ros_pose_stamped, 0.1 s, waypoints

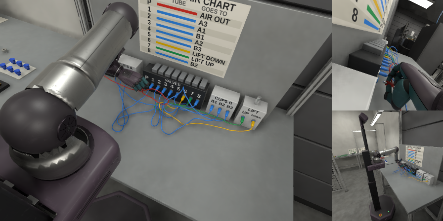R 567 81 931, 28 -39 -88, -13 -92 37, 0, tips 13 36 105, 19 56 109, 6 45 62, -11 43 55, -22 42 50. Base. Camera -40 -272 1584, 61 23 -76, 42 -90 7
pose: {position: {x: 0.5673, y: 0.0814, z: 0.9314}, orientation: {x: 0.968, y: -0.037, z: 0.150, w: 0.198}}
gripper: {position: 0.0000}
thumb: {thumb_x: 0.0131, thumb_y: 0.0363, thumb_z: 0.1055}
index: {index_x: 0.0187, index_y: 0.0565, index_z: 0.1090}
middle: {middle_x: 0.0063, middle_y: 0.0452, middle_z: 0.0622}
ring: {ring_x: -0.0106, ring_y: 0.0428, ring_z: 0.0555}
little: {little_x: -0.0219, little_y: 0.0418, little_z: 0.0503}
base: {forward: 0.0000, left: 0.0000, turn_left: 0.000}

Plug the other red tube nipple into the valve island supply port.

pose: {position: {x: 0.5569, y: 0.0798, z: 0.9325}, orientation: {x: 0.969, y: -0.043, z: 0.142, w: 0.199}}
thumb: {thumb_x: 0.0177, thumb_y: 0.0436, thumb_z: 0.1022}
index: {index_x: 0.0208, index_y: 0.0464, index_z: 0.1038}
middle: {middle_x: 0.0063, middle_y: 0.0443, middle_z: 0.0630}
ring: {ring_x: -0.0101, ring_y: 0.0424, ring_z: 0.0559}
little: {little_x: -0.0213, little_y: 0.0414, little_z: 0.0508}
base: {forward: 0.0000, left: 0.0000, turn_left: -0.001}
